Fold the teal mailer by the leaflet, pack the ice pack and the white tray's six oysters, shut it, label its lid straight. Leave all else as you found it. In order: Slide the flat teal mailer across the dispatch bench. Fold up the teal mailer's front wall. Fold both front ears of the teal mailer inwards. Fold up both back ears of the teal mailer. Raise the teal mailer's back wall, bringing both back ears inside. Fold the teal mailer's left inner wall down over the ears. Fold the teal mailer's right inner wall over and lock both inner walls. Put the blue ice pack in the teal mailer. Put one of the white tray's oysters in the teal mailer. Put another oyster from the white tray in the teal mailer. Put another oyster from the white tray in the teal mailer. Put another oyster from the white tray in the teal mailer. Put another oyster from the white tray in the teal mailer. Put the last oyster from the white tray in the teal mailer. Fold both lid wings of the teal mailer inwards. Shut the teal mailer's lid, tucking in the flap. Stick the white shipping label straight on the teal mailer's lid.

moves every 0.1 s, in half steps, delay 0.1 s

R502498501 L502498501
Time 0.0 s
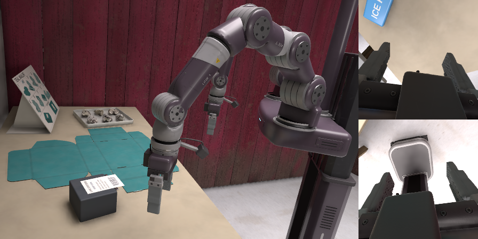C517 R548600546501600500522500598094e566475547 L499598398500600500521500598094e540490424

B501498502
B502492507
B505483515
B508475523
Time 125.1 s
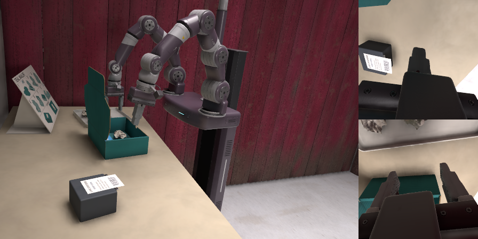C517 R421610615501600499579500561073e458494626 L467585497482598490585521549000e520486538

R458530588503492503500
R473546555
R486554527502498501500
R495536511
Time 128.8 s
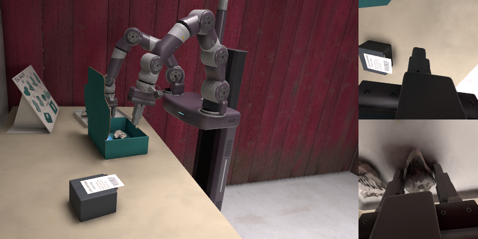C517 R410629633500600500582500558053e441509636 L467585497482598490585521549000e520486538

R518410463500484500500
R528430427501468498500
R541454393501454498500
R548468376500446500500
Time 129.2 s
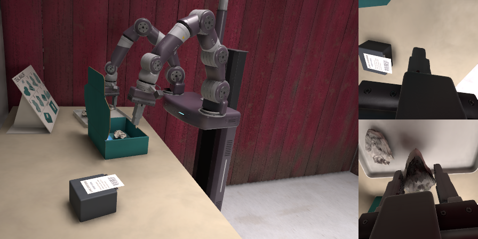C517 R414612624499600500573501568053e452497632 L467585497482598490585521549000e520486538

R551474371498442499500
R552480375499444498500
R551484373499442498500
R551490373498442499500
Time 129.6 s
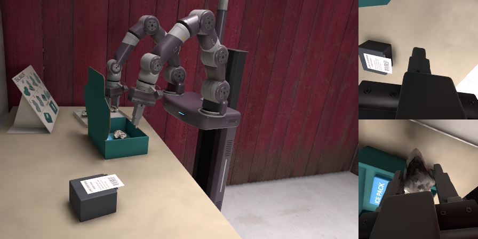C517 R424607597499600501540499592053e461494619 L467585497482598490585521549000e520486538

R551494371498442499500
R551498371498442499500
R549502370499442498500
R549504372497442497500
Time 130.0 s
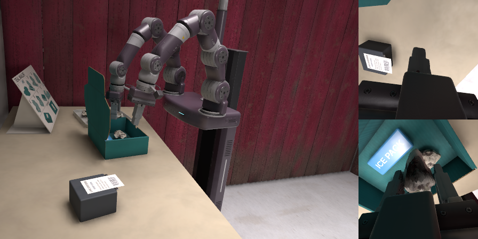C517 R435605569499600501497499600053e467497605 L467585497482598490585521549000e520486538

R547506378496442499500
R540508397498450501500
R530508425498464499500
R518504457498480499500
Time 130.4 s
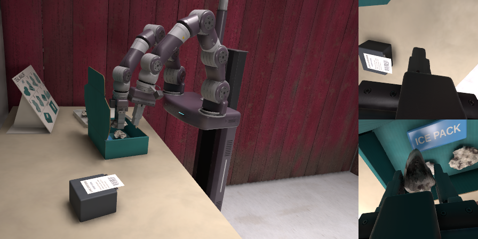C517 R444607544499600501458499591053e471505591 L467585497482598490585521549000e520486538

hold
hold
hold
hold
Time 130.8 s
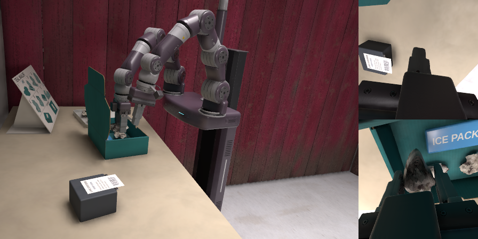C517 R446608538499600500450499587053e472508588 L467585497482598490585521549000e520486538

hold
hold
R499498504
hold
hold
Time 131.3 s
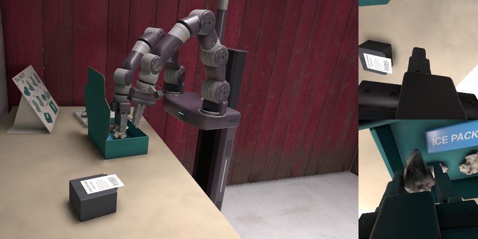C517 R446608539499600500450499587053e472508588 L467585497482598490585521549000e520486538

hold
R493518496
R484538490
R477554486498500499500
R475560485
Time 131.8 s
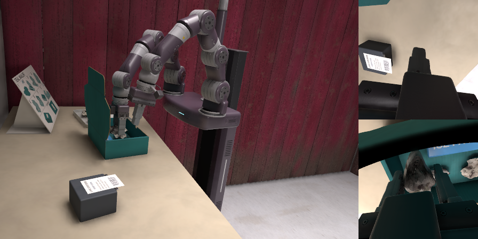C517 R445611538500600501450499587053e470511585 L467585497482598490585521549000e520486538

R484554490498500499500
R493542496
R498534499
R501530502
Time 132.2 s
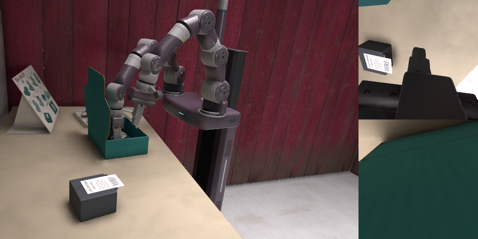C517 R440624535500600500450500587053e466521581 L467585497482598490585521549000e520486538

R501518502
R501504502
hold
hold
